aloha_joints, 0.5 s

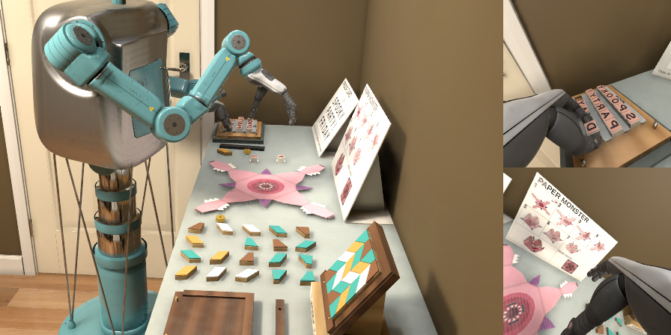R joints 47 -16 -41 98 -10 -112 39, 478 51 257, 0 0 -100, 100 0 0, 96, tips 15 -12 123, 21 106 124, 4 106 125. L joints -48 17 29 126 -12 -62 118, 178 544 42, 48 14 -87, 26 -96 0, 14, tips 15 -27 124, 15 -68 125, 7 -44 64. Torso joints 364. Base. Camera 873 -1430 733, -27 89 -38, 95 30 3
[-0.838, 0.288, 0.509, 2.194, -0.211, -1.077, 2.066, 0.15, 0.015, -0.027, 0.124, 0.015, -0.068, 0.125, 0.007, -0.044, 0.064, 0.817, -0.285, -0.715, 1.705, -0.168, -1.955, 0.684, 1.00, 0.015, -0.012, 0.123, 0.021, 0.106, 0.124, 0.004, 0.106, 0.125, 0.364, 0.000, 0.000, 0.000]

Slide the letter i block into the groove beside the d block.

[-0.902, 0.321, 0.583, 2.320, -0.118, -1.160, 2.038, 0.18, 0.015, -0.025, 0.124, 0.015, -0.069, 0.126, 0.006, -0.043, 0.073, 0.819, -0.286, -0.714, 1.705, -0.168, -1.956, 0.683, 1.00, 0.015, -0.012, 0.123, 0.021, 0.106, 0.124, 0.004, 0.106, 0.125, 0.363, 0.000, 0.000, 0.000]
